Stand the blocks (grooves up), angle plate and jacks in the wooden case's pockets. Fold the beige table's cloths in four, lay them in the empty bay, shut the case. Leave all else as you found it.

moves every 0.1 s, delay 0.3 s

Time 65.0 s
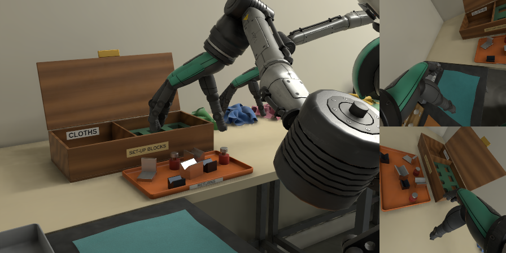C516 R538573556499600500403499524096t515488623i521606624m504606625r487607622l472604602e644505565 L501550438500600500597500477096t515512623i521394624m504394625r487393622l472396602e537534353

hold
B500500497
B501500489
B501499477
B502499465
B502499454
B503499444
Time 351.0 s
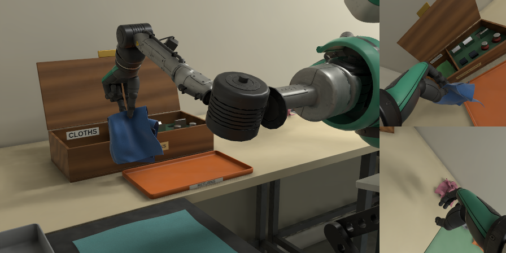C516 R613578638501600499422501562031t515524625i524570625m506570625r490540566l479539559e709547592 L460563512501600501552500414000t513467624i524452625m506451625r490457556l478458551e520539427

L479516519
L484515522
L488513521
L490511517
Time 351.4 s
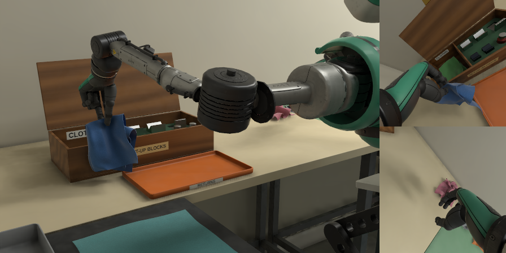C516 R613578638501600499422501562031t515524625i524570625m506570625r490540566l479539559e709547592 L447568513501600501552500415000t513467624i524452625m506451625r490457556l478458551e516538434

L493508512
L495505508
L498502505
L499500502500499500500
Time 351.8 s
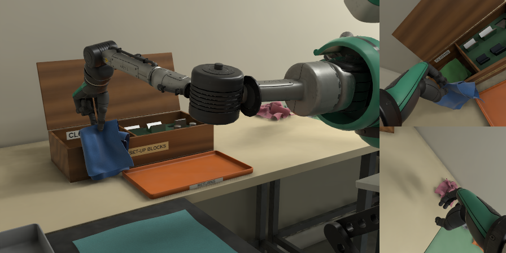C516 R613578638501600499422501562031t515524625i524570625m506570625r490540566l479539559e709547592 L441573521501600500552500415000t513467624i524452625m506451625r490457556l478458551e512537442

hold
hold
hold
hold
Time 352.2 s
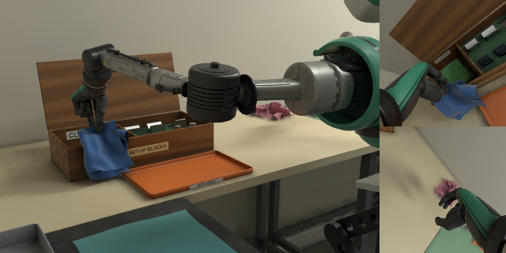C516 R613578638501600499422501562031t515524625i524570625m506570625r490540566l479539559e709547592 L440575523501600500552500415000t513467624i524452625m506451625r490457556l478458551e511537444

hold
hold
hold
hold
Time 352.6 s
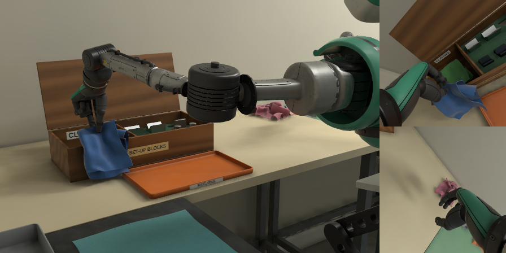C516 R613578638501600499422501562031t515524625i524570625m506570625r490540566l479539559e709547592 L440575523501600500553500415000t513467624i524452625m506451625r490457556l478458551e511537444

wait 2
L499500501
L498501503
L496502507
L494503510501500501500
L492505514
L490506516501500501500
L489506518502500501500
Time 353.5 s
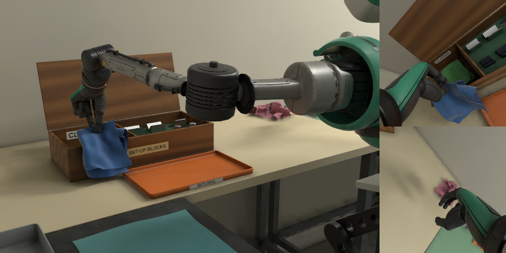C516 R613578638501600499422501562031t515524625i524570625m506570625r490540566l479539559e709547592 L439575525501600500553500415000t513467624i524452625m506451625r490457556l478458551e511537446

L489507518502500502500e495497519
L490509518502500502500
L490509517503500502500
L490511516503500502500
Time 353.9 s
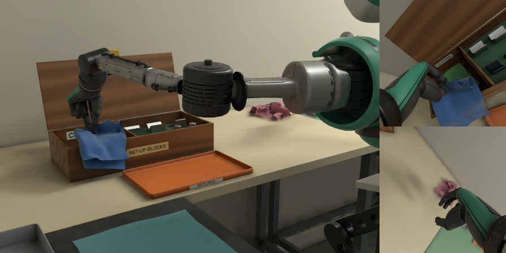C516 R613578638501600499422501562031t515524625i524570625m506570625r490540566l479539559e709547592 L435578531500600503552502415000t513467624i524452625m506451625r490457556l478458551e509537453

L490511515503500503500
L490512515503500503500
L491512514504500503500
L491513514504499503500
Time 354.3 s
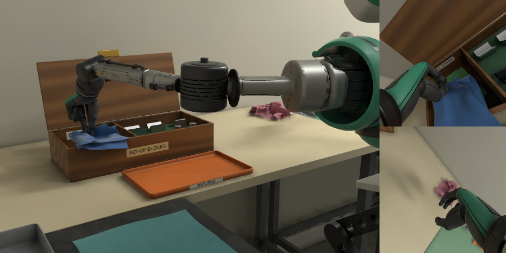C516 R613578638501600499422501562031t515524625i524570625m506570625r490540566l479539559e709547592 L430582538497600506552506415000t513467624i524452625m506451625r490457556l478458551e508537460

L492513512505499503500
L493513511506500503500
L494513507506500504500
L496512506505500504500
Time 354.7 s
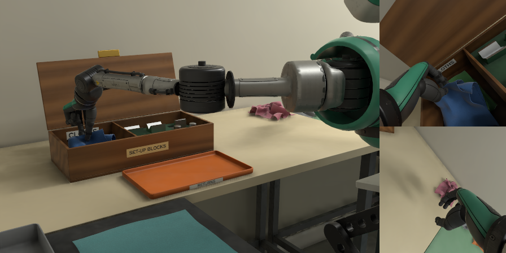C516 R613578638501600499422501562031t515524625i524570625m506570625r490540566l479539559e709547592 L427587544494599511552513416000t513467624i524452625m506451625r490457556l478458551e507539466

L498509504504500503500
L499506503503500502500
L499504501502500501500
hold
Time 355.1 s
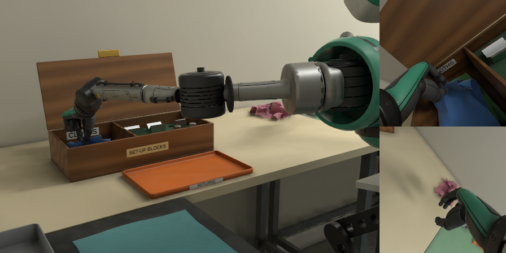C516 R613578638501600499422501562031t515524625i524570625m506570625r490540566l479539559e709547592 L424592548489598518551521417000t513467624i524452625m506451625r490457556l478458551e507543468

hold
hold
L501503500
L501505499t506465484
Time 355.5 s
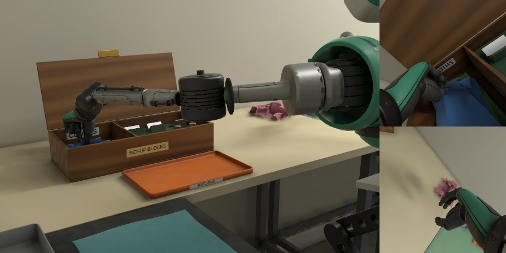C516 R613578638501600499422501562031t515524625i524570625m506570625r490540566l479539559e709547592 L424594549488597521551524417000t513467624i524452625m506451625r490457556l478458551e507544468

Lt505473490i496510495m499509493r500501502l500501501
L500501500t503492497i500491501m500493498r500502505l501502505
L500500500t502505501i500483501m500483500r500504507l500501506
Lt501510501i501482501m498483501r500502507l501502507
Lt500512502i500486499m499486501
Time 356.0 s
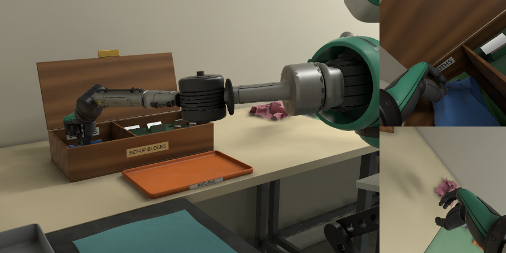C516 R613578638501600499422501562031t515524625i524570625m506570625r490540566l479539559e709547592 L424595548488597521551524417000t513467624i523451625m507451625r490457556l478458551e507545468

Lt500506500i500495499m499495500r500499503
Lt500501500r500500502l500500501
Li500501500m500501500
hold
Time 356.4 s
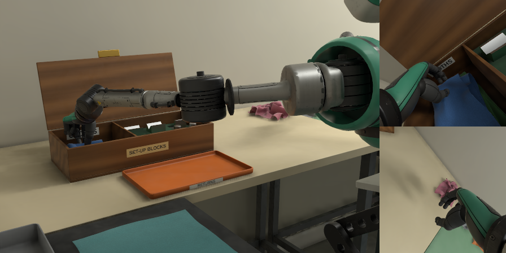C516 R613578638501600499422501562031t515524625i524570625m506570625r490540566l479539559e709547592 L424595548488597521551524417025t515473624i524433626m506433625r490460564l479461558e507545468

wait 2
L500499500501500501500m500501500
L500498500
L500496501502500501500
L499495501503500502500
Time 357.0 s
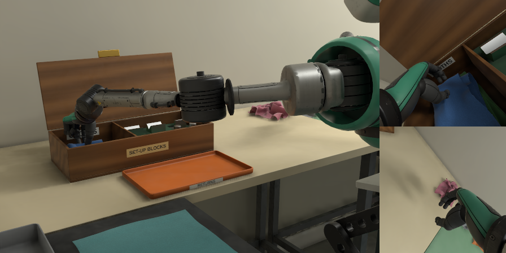C516 R613578638501600499422501562031t515524625i524570625m506570625r490540566l479539559e709547592 L424595548488597521551524417027t515474624i523432625m506432625r490460566l479461559e507545468

L499493501504500503500
L499492501505500503500
L499491502506500503500
L499492503506500504500
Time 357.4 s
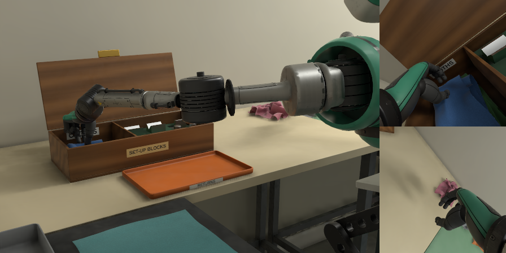C516 R613578638501600499422501562031t515524625i524570625m506570625r490540566l479539559e709547592 L424594549486596524550528418026t515474624i523432625m506433625r490460566l479461559e507545467

L498492503506500504500
L498491502505500503500
L500488501
L501486500
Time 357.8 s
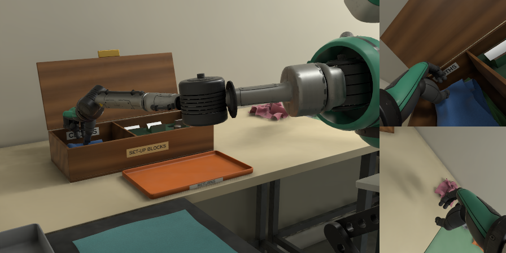C516 R613578638501600499422501562031t515524625i524570625m506570625r490540566l479539559e709547592 L423590550481593531548536420026t515474624i523432625m506433625r490460566l479461559e508545464

L502483499
L502481499499500499500
L504482498497500498500
L505484497496500497500e501488497
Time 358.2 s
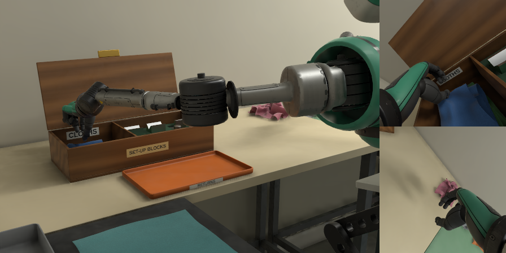C516 R613578638501600499422501562031t515524625i524570625m506570625r490540566l479539559e709547592 L423586551480592534548540422026t515474624i523432625m506433625r490460566l479461559e508545462

L508487496495500497500
L510488496495500497500
L511490495495500496500
L511490494495500496500
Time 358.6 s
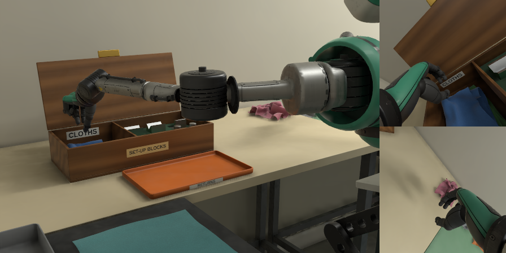C516 R613578638501600499422501562031t515524625i524570625m506570625r490540566l479539559e709547592 L424579550482593531549536420026t515474624i523432625m506433625r490460566l479461559e508541461

L511491494494500496500
L511492495494500496500
L511491495494500496500
L511491494494500497500
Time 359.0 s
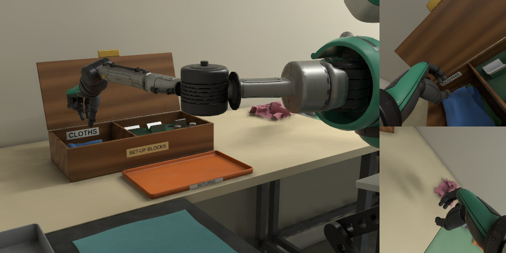C516 R613578638501600499422501562031t515524625i524570625m506570625r490540566l479539559e709547592 L429575547486596524551527418026t515474624i523432625m506433625r490460566l479461559e508538458

L509492495495501497500
L507494496496501497500
L505496498497500498500
L504497499
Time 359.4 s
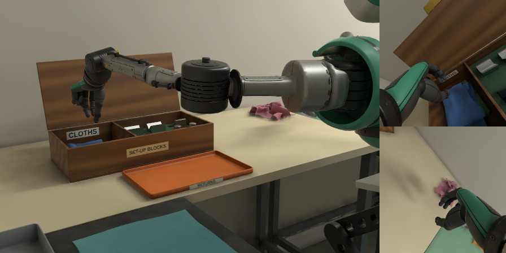C516 R613578638501600499422501562031t515524625i524570625m506570625r490540566l479539559e709547592 L433572545491598516552518416026t515474624i523432625m506433625r490460566l479461559e508536457

hold
hold
hold
L499501500t500498500i500502500m500502500
